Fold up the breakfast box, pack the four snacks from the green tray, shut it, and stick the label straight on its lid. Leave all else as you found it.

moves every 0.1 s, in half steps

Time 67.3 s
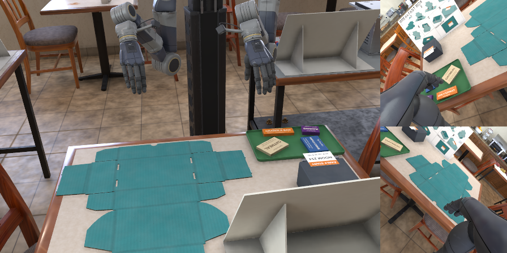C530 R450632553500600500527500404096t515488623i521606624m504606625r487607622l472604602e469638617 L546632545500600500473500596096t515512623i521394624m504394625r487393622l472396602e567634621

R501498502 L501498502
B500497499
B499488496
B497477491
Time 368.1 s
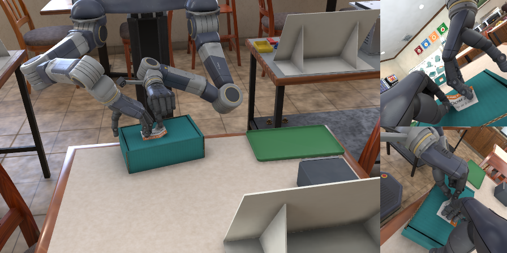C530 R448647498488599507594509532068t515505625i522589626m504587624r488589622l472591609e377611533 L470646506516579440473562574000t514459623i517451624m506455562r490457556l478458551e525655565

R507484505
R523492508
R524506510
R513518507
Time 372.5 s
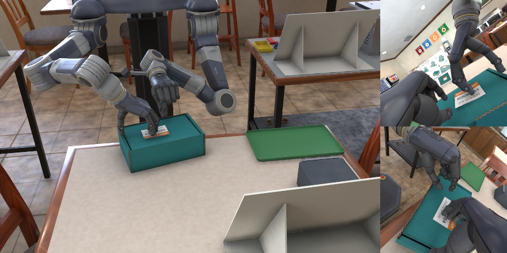C530 R453646499489599507594508532069t515505625i522589626m504589625r488589622l472591609e379612533 L473642516516578440473562574006t515469624i515438626m506457575r490460566l478461559e521664575

R510498501504498507500 L525478509t500503500i500496500e498510517
R522488502507496508500 L551456518500502500500t500512500i500488500e497522536
R530498504508494507500 L569454519500508500500t500520500i500480500e508526553
R527510508507494505500m500499500 L582460517500514500500t500518500i499481500
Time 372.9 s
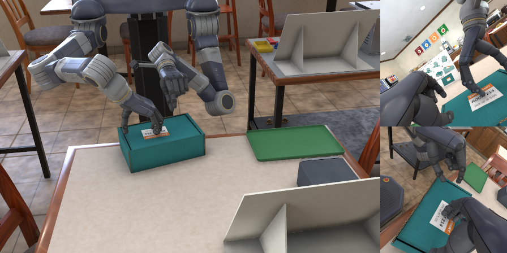C530 R456646499486598511593510535069t515505625i522589626m503590626r488589622l472591609e385610531 L482635518514579440475561575022t515479625i515428626m506457575r490460566l478461559e521668582

R514512506m501499500 L589464513500520500500t500512500
R505508504m501503500 L592468510498524501500
R500496504m501506501 L591472508498524501500i500499500
R498486508496500500500m501507501 L586472508498522501500e535502549
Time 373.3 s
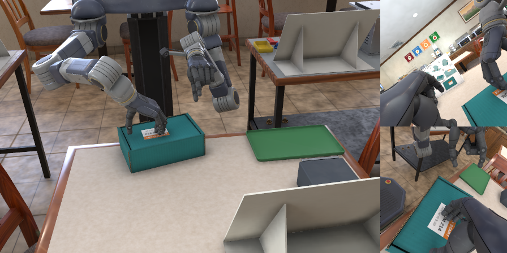C530 R458646500485598512593510537067t515505625i522589626m504585625r488588622l472591609e387610530 L499629520505579439486561578039t515490625i515416626m506457575r490460566l478461559e528671597

R494486514486500496500m500504500 L554480507497514499500
R490496524480500493500m500500499 L517490507499506498500
R489512522483500493500e459514513
R493520513m500498500e477508508 L498500501
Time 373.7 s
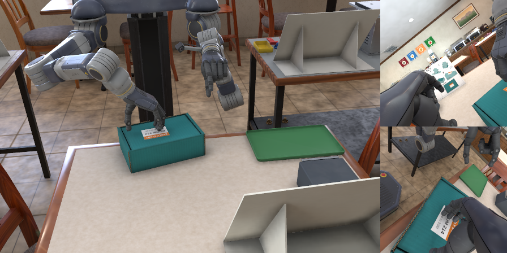C530 R457645503488599502593510536069t515505625i522589626m504590625r488589622l472591609e379612533 L508626521500578438493562578040t515491625i515416626m506457575r490460566l478461559e532671600

R498516505497500499500e493508504 L500502500
R501506502
R507496505m500501501
R515486508
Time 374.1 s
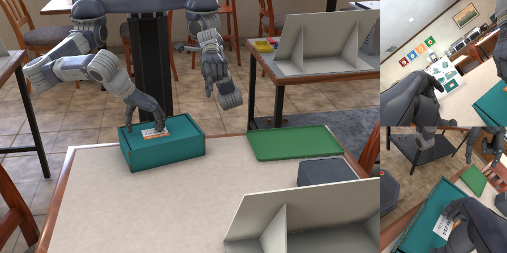C530 R458646504490599499593510535068t515505625i522589626m504587625r488589622l472591609e379612533 L508626521500578438493562578040t515491625i515416626m506457575r490460566l478461559e531671601

R523494508
R522512511
R514516509
R504506503
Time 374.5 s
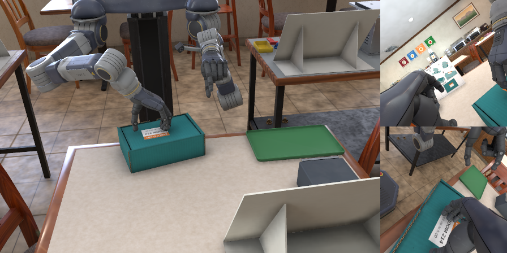C530 R462647506489599499593510535067t515505625i522589626m504585624r488589622l472591609e381612532 L508626521500578438493562578040t515491625i515416626m506457575r490460566l478461559e531671601

R500494500503500501500m500504501
R500482496504500503500m500505501
R506482486512500505500
R508494477521500509500m500501500
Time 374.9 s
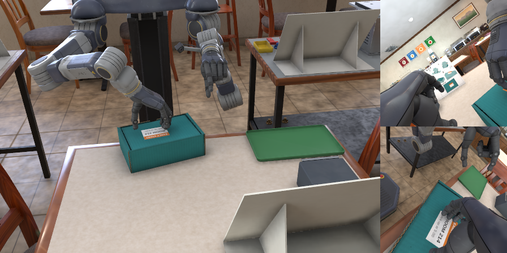C530 R462644504488599504593510536069t515505625i521589626m504589625r488589622l472591609e385611531 L508626521500578438493562578040t515491625i515416626m506457575r490460566l478461559e531671601

R507508480517500507500m500499500
R502520492508500502500
R497516499
R496508500499500503500
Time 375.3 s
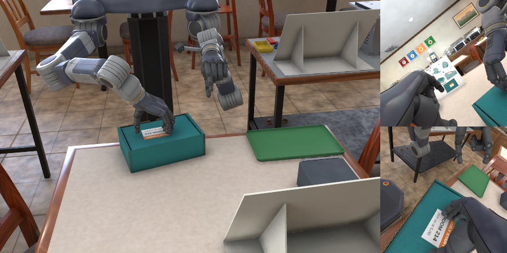C530 R464646501486598512593509536068t515505625i521589626m504588625r488589622l472591609e391610530 L508626521500578438493562578040t515491625i515416626m506457575r490460566l478461559e531671601

R487496498e496490500
R474484494r499500500e488482499
R449486486e474488503
R428494480500500500500e464496506
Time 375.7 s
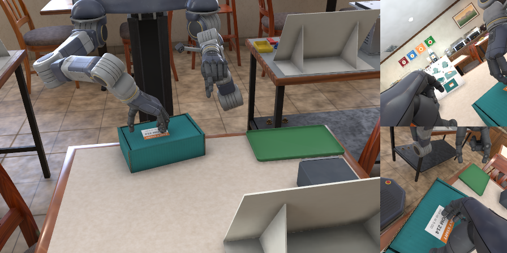C530 R458644499484598512593510536069t515505625i521589626m504588625r487589622l472591609e387608530 L508626521500578438493562578040t515491625i515416626m506457575r490460566l478461559e532671600

R437510484
R463520490
R485516497
R493508499
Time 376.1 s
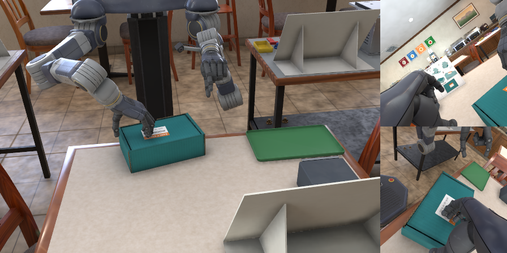C530 R449646497486598512593509537069t515505625i521589626m504590625r487589621l472591609e382610531 L508626521500578438493562578040t515491625i515416626m506457575r490460566l478461559e531671600

R495496503499500503500r501499500
R494486506496500502500
R493486517487500498500
R492496527478500493500
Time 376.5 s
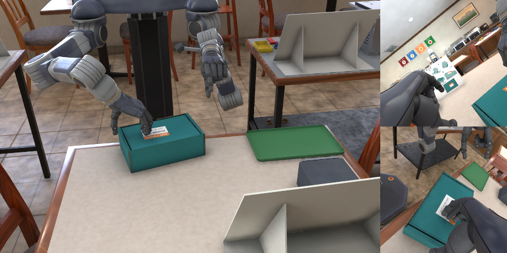C530 R448645498486599508593510536069t515505625i521589626m504588625r488589621l472591609e379610532 L508626521500579438493562578040t515491625i515416626m506457575r490460566l478461559e531671600

R493510524483500493500
R496520514491500496500
R500516504
hold
